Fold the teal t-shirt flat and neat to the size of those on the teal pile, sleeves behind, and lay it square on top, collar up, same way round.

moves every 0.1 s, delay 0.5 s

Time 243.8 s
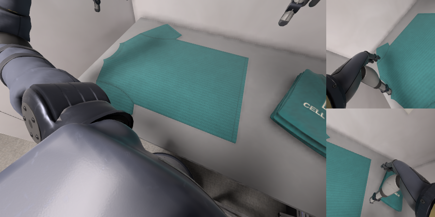C560 R567531329500600500564500577096t515488623i521606624m504606625r487607622l472604602e601506250 L456547379500600500436500423096t515512623i521394624m504394625r487393622l472396602e395553326 E540561

hold
E491499
E468498
E435496
E403493
E379492
E368491
E371491
E388492
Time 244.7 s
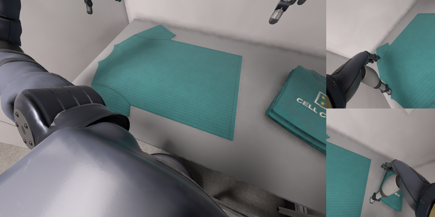C560 R563531332500600500560500580096t515488623i521606624m504606625r487607622l472604602e600507254 L450547377500600500439500420096t515512623i521394624m504394625r487393622l472396602e392553321 E538561

E417494
hold
hold
hold
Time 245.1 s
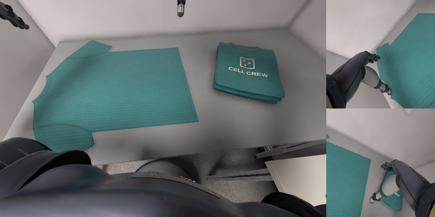C558 R503531350500600500510500600096t515488623i521606624m504606625r487607622l472604602e575507303 L383547329500600500490500401096t515512623i521394624m504394625r487393622l472396602e363554251 E506559

hold
hold
hold
hold
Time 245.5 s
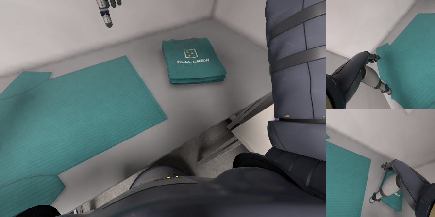C557 R464532343500600500475500597096t515488623i521606624m504606625r487607622l472604602e548507324 L358548283500600500524500403096t515512623i521394624m504394625r487393622l472396602e366554202 E487557

E496500
E478499
E448497
E414495
E386494
E371493
E372493
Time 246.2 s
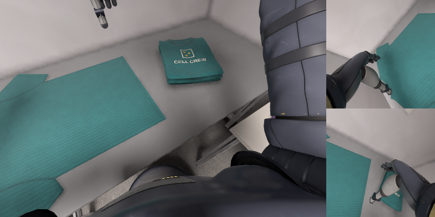C556 R462532343500600500474500597096t515488623i521606624m504606625r487607622l472604602e546507324 L357548281500600500526500403096t515512623i521394624m504394625r487393622l472396602e366554200 E486557

E388494
E417495
E452497
hold
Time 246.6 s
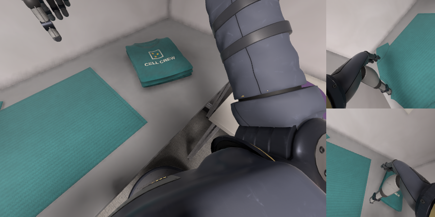C555 R431532325500600500445500584096t515488623i521606624m504606625r487607622l472604602e516508334 L350548234500600500554500416096t515512623i521394624m504394625r487393622l472396602e383554160 E468556

hold
hold
hold
hold
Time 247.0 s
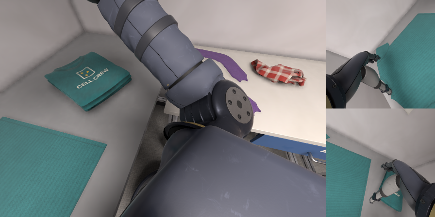C554 R397532283500600500413500550096t515488623i521606624m504606625r487607622l472604602e470508330 L366548166500600500586500450096t515512623i521394624m504394625r487393622l472396602e429555115 E441555

hold
B498500501
B489500505
B475500512
B462499520
B452499525
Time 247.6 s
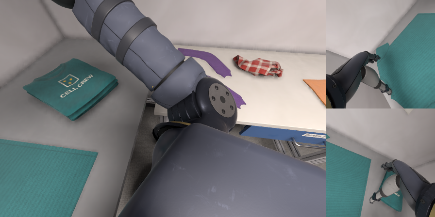C554 R392533271500600500408500540096t515488623i521606624m504606625r487607622l472604602e459508325 L375549150500600500592500460096t515512623i521394624m504394625r487393622l472396602e444555107 E434554

L504498497 B446499527
B445499527
L500500501 B449499526
B458499520
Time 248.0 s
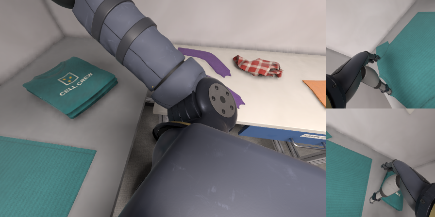C554 R392533271501600500408501540096t515488623i521606624m504606625r487607622l472604602e460508325 L375549150501600499592499460096t515512623i521394624m504394625r487393622l472396602e445555106 E434554

B472499514
L497501503 B487500506
hold
hold
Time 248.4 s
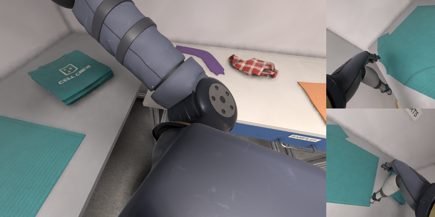C554 R392532271500600500408500540096t515488623i521606624m504606625r487607622l472604602e460508324 L375549150500600500592500460096t515512623i521394624m504394625r487393622l472396602e448555105 E434554

hold
hold
hold
hold
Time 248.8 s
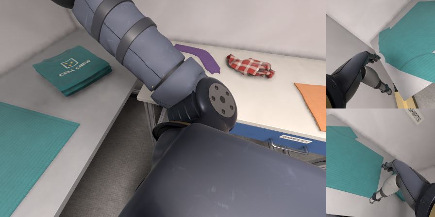C553 R392532271500600500408499540096t515488623i521606624m504606625r487607622l472604602e457508326 L375548150499600500592501460096t515512623i521394624m504394625r487393622l472396602e443555108 E434554

L499500501
hold
hold
hold
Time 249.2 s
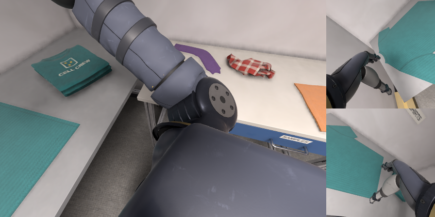C554 R392533271500600500408500540096t515488623i521606624m504606625r487607622l472604602e459508325 L375549150500600500592500460096t515512623i521394624m504394625r487393622l472396602e444555107 E434554

hold
hold
R500501500e499497502 L500501500e503498499
Re499495503 Le505496499
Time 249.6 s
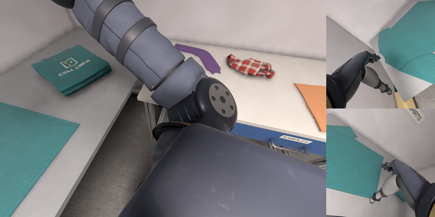C554 R392533271500600500408500540096t515488623i521606624m504606625r487607622l472604602e459508325 L375549150500600500592500460096t515512623i521394624m504394625r487393622l472396602e444555107 E434554

Re499494504 Le505495498
Re499494504 Le506495498
Re498492504 Le507494498
Re498491505 Le507493498
Re498490505 Le508491498
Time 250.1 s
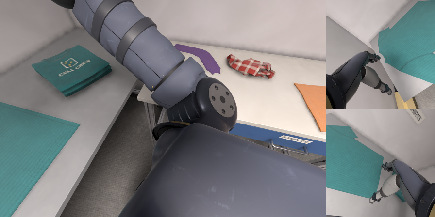C554 R392533271500600500408500540096t515488623i521606624m504606625r487607622l472604602e458508326 L375549150500600500592500460096t515512623i521394624m504394625r487393622l472396602e444555107 E434554

Re498490505 Le509491498
Re498490505 Le509490498
Re498489504 Le509490499
Re498489504 Le509489499
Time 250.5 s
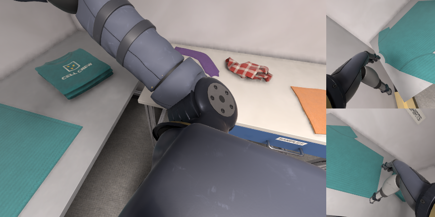C554 R392539271500600500408500540096t515488623i521606624m504606625r487607622l472604602e458511327 L375555150500600500592500460096t515512623i521394624m504394625r487393622l472396602e447558106 E434554

Re498490504 Le509489499
Re498490504 Le509489499
Re498490503 Le509488499
Re498490503 Le508489499
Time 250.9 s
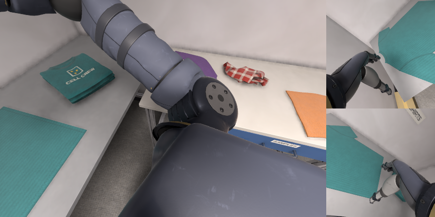C554 R392547271500600500408500540096t515488623i521606624m504606625r487607622l472604602e457514329 L375563150500600500592500460096t515512623i521394624m504394625r487393622l472396602e450562106 E434554

Re498491503 Le508489500
Re498490503 Le508488500
Re498489502 Le508487500
Re498490502 Le508486500
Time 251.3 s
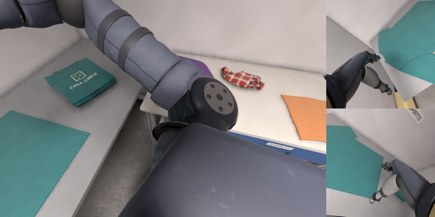C554 R392555271500600500408500540096t515488623i521606624m504606625r487607622l472604602e456518331 L375571150500600500592500460096t515512623i521394624m504394625r487393622l472396602e454565105 E434554

Re498490502 Le508486500
Re498492502 L500499500e506488500
R500499500e499494501 Le504491500
Re499496501 Le503494500
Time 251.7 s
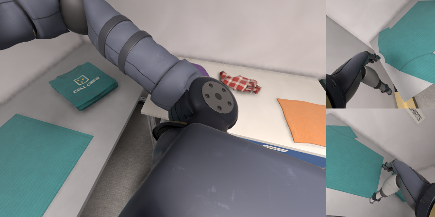C554 R392565271500600500408500540096t515488623i521606624m504606625r487607622l472604602e455523332 L375581150500600500592500460096t515512623i521394624m504394625r487393622l472396602e458569105 E434554

hold
hold
hold
hold
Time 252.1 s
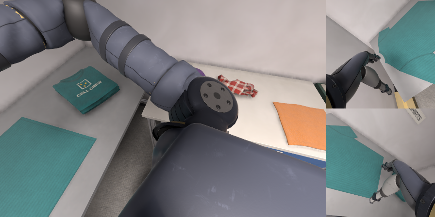C554 R392573271500600500408500540096t515488623i521606624m504606625r487607622l472604602e454527333 L375589150500600500592500460096t515512623i521394624m504394625r487393622l472396602e461571105 E434554

hold
E501500
E512501
E535501
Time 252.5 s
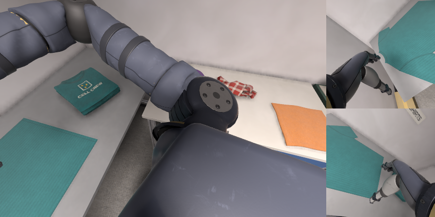C554 R392575271500600500408500540096t515488623i521606624m504606625r487607622l472604602e453528333 L375591150500600500592500460096t515512623i521394624m504394625r487393622l472396602e462572105 E434554

E566502
E596503
E623504
E642505
L501499500 E653506
R501500500 E654506
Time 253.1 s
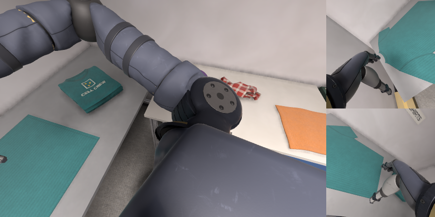C554 R394575276500600500410500544096t515488623i521606624m504606625r487607622l472604602e459528335 L371591157500600500590500455096t515512623i521394624m504394625r487393622l472396602e455572107 E437555

E646505
L500500500 E629504
E605504
E574503
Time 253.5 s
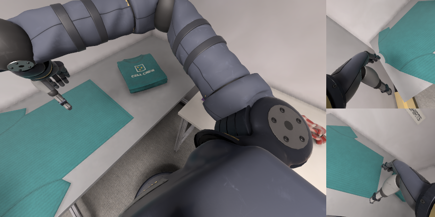C555 R427574322500600500442500581096t515488623i521606624m504606625r487607622l472604602e511527343 L350590227500600500558500419096t515512623i521394624m504394625r487393622l472396602e401572144 E465555

hold
hold
hold
hold
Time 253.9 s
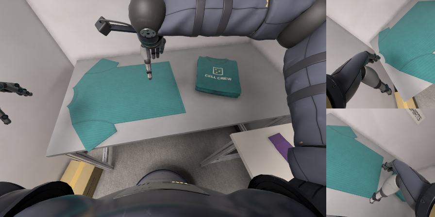C556 R495574349500600500503500600096t515488623i521606624m504606625r487607622l472604602e575527315 L377590320500600500497500400096t515512623i521394624m504394625r487393622l472396602e367571223 E502557

hold
hold
hold
hold
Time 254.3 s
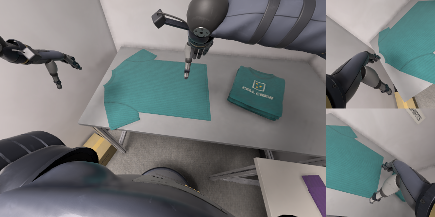C557 R524574347500600500528500596096t515488623i521606624m504606625r487607622l472604602e593527294 L402590348500600500472500404096t515512623i521394624m504394625r487393622l472396602e368571257 E517557

R499501499499500501500
R497503497498501503500
R495506495496501506500e503503500
R493509492494501510500e506505499
R490511489492503513500e507509499
R488512486490504516500e507513499
R485511483487504518500e509514498
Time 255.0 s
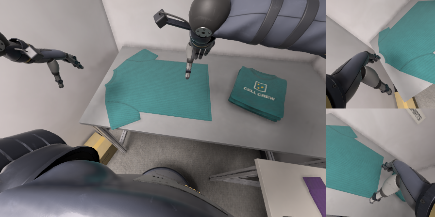C557 R524574346499600499528501596096t515488623i521606624m504606625r487607622l472604602e594527293 L403590349500600500472500404096t515512623i521394624m504394625r487393622l472396602e368571257 E517557

R482510481485506521500e511516497
R480507479483508524500e512518496
R479504478481509526500e513520495
R479499478479511528500e513522494
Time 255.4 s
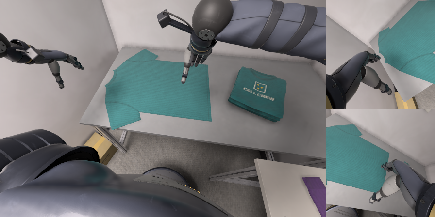C557 R521578344488599492530511595096t515488623i521606624m504606625r487607622l472604602e596530293 L403591349500600500472500404096t515512623i521394624m504394625r487393622l472396602e368571257 E517557

R479492478476514529500e513524493
R480486480472515530500e514526491
R483480484470517532500e516527488
R488474490467519533500e516528486
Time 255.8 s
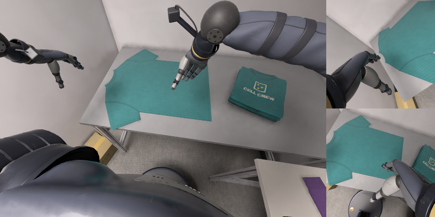C557 R511582334454585472529544585096t515488623i521606624m504606625r487607622l472604602e600537292 L403590349500600500472500404096t515512623i521394624m504394625r487393622l472396602e368571257 E517557

R493469496464520533500e515528485
R499465505462521533500e515529483
R506463514459522534500e513529482
R514464523455523535500e512529481
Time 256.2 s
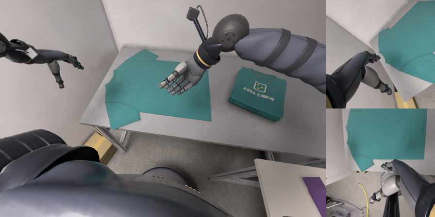C557 R501578323419544461516581556096t515488623i521606624m504606625r487607622l472604602e606548289 L403590349500600500472500404096t515512623i521394624m504394625r487393622l472396602e368571257 E517557

R522467532452524536500e510527481
R529473540450524537500e506528483
R533482545450523537500e503527485
R534494545451521536500e500525488
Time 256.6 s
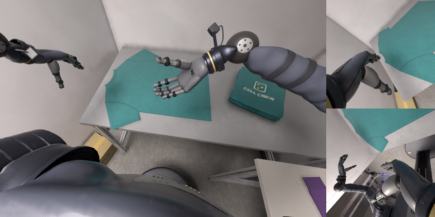C557 R496562323403482484480598506096t515488623i521606624m504606625r487607622l472604602e613559283 L403590349500600500472500404096t515512623i521394624m504394625r487393622l472396602e368571257 E517557

R533506541453519534500
R531517536454518531500
R528525530455517530500
R524533522456515529500
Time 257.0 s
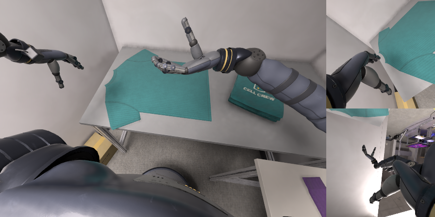C557 R506546339430445546429559461096t515488623i521606624m504606625r487607622l472604602e617571275 L403590349500600500472500404096t515512623i521394624m504394625r487393622l472396602e368571257 E517557

R521540515457514527500
R518544507458514525500
R515547499460514523500
R513549493462514521500
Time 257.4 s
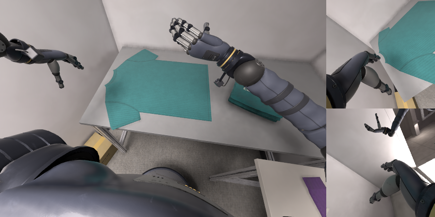C557 R522549359474475593406487470096t515488623i521606624m504606625r487607622l472604602e617580271 L403590349500600500472500404096t515512623i521394624m504394625r487393622l472396602e368571257 E517557

R512549488463514519500
R513547483465515516500
R515544481469516512500
R518542480472517510500
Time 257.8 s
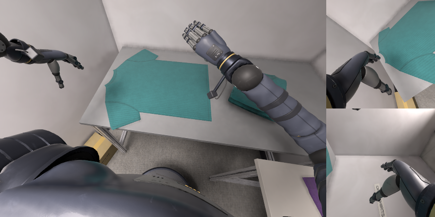C557 R532568366494535594419444515096t515488623i521606624m504606625r487607622l472604602e614587269 L403590349500600500472500404096t515512623i521394624m504394625r487393622l472396602e368571257 E517557

R521539480475519508500
R523535480478519505500
R524531481481519503500
R524527483484519501500
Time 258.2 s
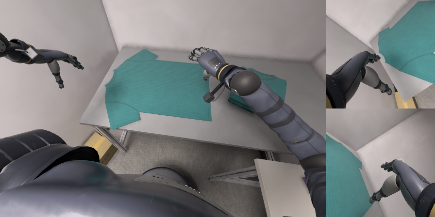C557 R538591360494579561445446564096t515488623i521606624m504606625r487607622l472604602e612593266 L403590349500600500472500404096t515512623i521394624m504394625r487393622l472396602e368571257 E517557

R523523485487518500500
R521520486489516500500
R518516488491514500500
R514512490494511499500
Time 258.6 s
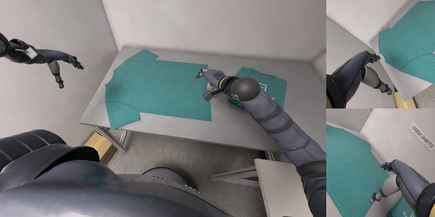C557 R547610350495596528472472592096t515488623i521606624m504606625r487607622l472604602e611598262 L403590349500600500472500404096t515512623i521394624m504394625r487393622l472396602e368571257 E517557

R511508492496508499500
R507505494497505499500
R504503497498503499500
hold
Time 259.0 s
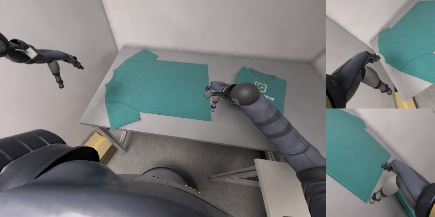C557 R558621342498600508499492600096t515488623i521606624m504606625r487607622l472604602e612600258 L403590349500600500472500404096t515512623i521394624m504394625r487393622l472396602e368571257 E517557

hold
hold
R500501500t500502501i500499500m500499500r500499500l500499500 L502503498t500498500i500501500m500501500r500501500l500501500
R500502500t500508502i500496501m500498500r500496500l500498501 L505508497500499500500t500492502i500504501m500502500r500504500l500502501
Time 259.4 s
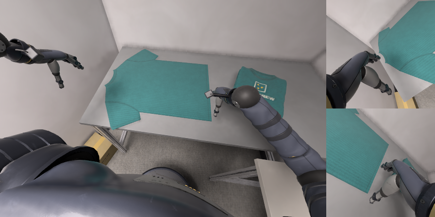C557 R563625338500600501513499599096t515488623i521606624m504606625r487607622l472604602e612601256 L403590349500600500472500404096t515512623i521394624m504394625r487393622l472396602e368571257 E517557

R500504500t500503501i500498501l500498501 L508513495t500495501m500504500l500502501
R500505500t500513503i500492502m500493500r500494500l500496502 L509517494500499500500t500496501i500505501m500504500r500503500
R500507500t500502500i500496500m500497500r500497500l500500501 L511521492500498500500m500505500r500504500l500502501e503511491
R500508500t500503500i500495500m500495500r500495500l500496502 L514524491500498500500t500494501i500504501m500501500r500506500l500505503
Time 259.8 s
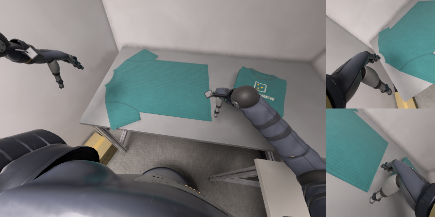C557 R563625338500600500514500599096t515488623i521606624m504606625r487607622l472604602e612601256 L403590349500600500472500404096t515512623i521394624m504394625r487393622l472396602e368571257 E517557

R500508500i500498499m500495500r500495500l500496502 L515524491500498500500t500497500i500502500m500503500r500503500l500499500
R500508500t500501499i500496500r500495500 L514524491500498500500t500497500i500504500m500505500r500505500l500505502
R500508500t500502499i500495500m500495500r500495500l500497501 L514524490500498500500t500498499r500505500l501503501e506515491
R499508500t500507500i500495500m500495500r500495500l500496502 L514524491500498500500t500497499i500506499m500508500r500505500l500507503e507518492
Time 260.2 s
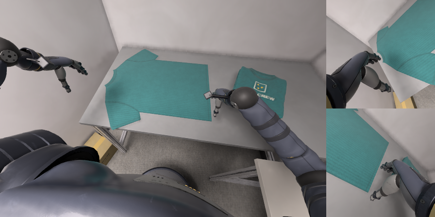C557 R563627338500600500514500599093t515494625i521602625m504603625r488602622l472602604e612602256 L406596347500600500473500404093t515506624i521399625m504397625r488397622l472398603e369573255 E517557

R499508500t500504500i500495500m500495500r500495500 L513523492500498499500t500497500i500503500m500505500r500505500l500505502
R500508500t500505500i500495500m500495500r500495500l500496501 L513522491500498499500t500495500i500506500m500508500r500505500l499506501
R501508500t500504500i500495500m500495500r500495500 L513522491500498500500t500494500i500505500m500505500r500505500
R500508500t500504500i500495500m500495500r500495500l500495500 L513522492500498500500i500508500m500505500r500505500l500503500
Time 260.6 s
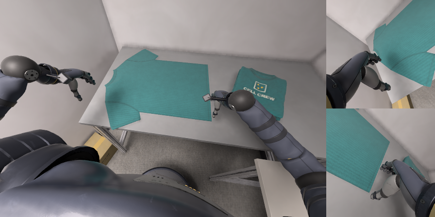C557 R563631338500600500514500599082t515498625i521595625m504596625r488595622l473594607e611603255 L413608343499600500476500403083t515502625i521404626m504403625r488403622l472403606e370577251 E517557

R500508500t500504500i500495500m500495500r500495500 L513520493501498500500t500495500i500504500m500505500r500505500l500500499
R500508501t500504500i500495500m500495500r500495500l500496500 L512520492t500495500i500505500m500505500r500505500l499498499
R500508500t500504500i500496500m500495500r500495500 L512520492500499500500t500495500i500504500m500505500r500505500l499497498
R500508500t500504500i500495500m500495500r500495500l500496500 L512519492t500495500i500504500m500505500r500505500l499498498
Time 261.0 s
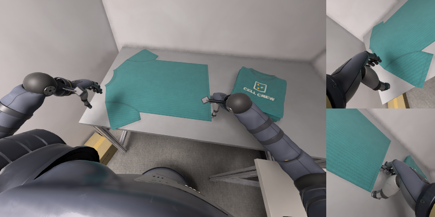C557 R563634338500600500514500599070t515504625i521588625m504590625r488589622l473589609e611604254 L419618339500600500480500402072t515497624i521410626m504411625r488410622l473413610e373583248 E517557

R500508500t500504500m500495500 L512519493500499500500t500495500i500504500m500505500r500505500l499492498
R500508500t500504500i500495500m500495500r500496500l500496500 L511519493500498500500t500495500i500505500m500505500r500505500e504508497
R500508500t500504500m500496500r500497500e501500499 L511518493t500496500m500504500r500504500
R500508500t500504500i500496500m500495500r500495500l500496500 L511518493500499500500t500496500i500505500m500504500r500505500
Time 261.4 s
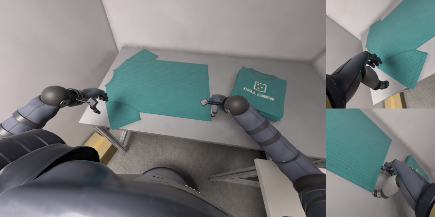C557 R563638339500600500514500599059t515508625i521582625m504584625r488583622l473584609e610605253 L424627336500600500482500402059t515491624i521417626m504417625r488416622l473418611e374586245 E517557

R501508500t500504500r500497500 L511517493t500496500m500503500r500503500
R500508500t500505500i500497500m500496500r500496500l500497500 L511516493500499500500t500496500i500504500m500503500r500503500
R500506500t500505500 L509514494t500496500r500502500
R500505500t500505500i500498500m500498500l500498500 L507512496500499500500t500493499i500505499m500502499r500502500
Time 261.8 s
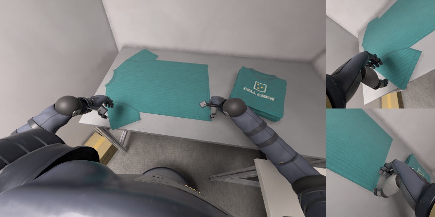C557 R563642339500600500513500599049t515513625i521577625m504578625r488578622l473579609e610606252 L429636333500600500484500401047t515485624i521422626m504423625r488422622l472410609e377590244 E517557

R500504500t500506499i500496499m500498499 L505509497t501484497i500510498m500505499
R500503500t501512498i500493499m500496499 L504506497t500499500i500501500m500501500l500507500
Rt500502500i500499500m500499500 Lt500494499i500503500m500503500l500515500
Rt499497501i500502501m500501501 Lt499508502i500495501m500498501l500512500
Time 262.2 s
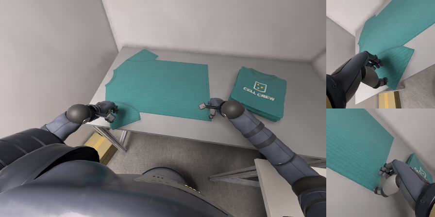C557 R563645339500600500514500599040t515518625i521573625m504573625r488573622l473576609e609606251 L434643330500600500486500401038t516481624i521427626m504427625r488426622l472410609e380595242 E517557

Rt499494501
Ll500503500
R500501500 Li500498500
R500503500 L500503500
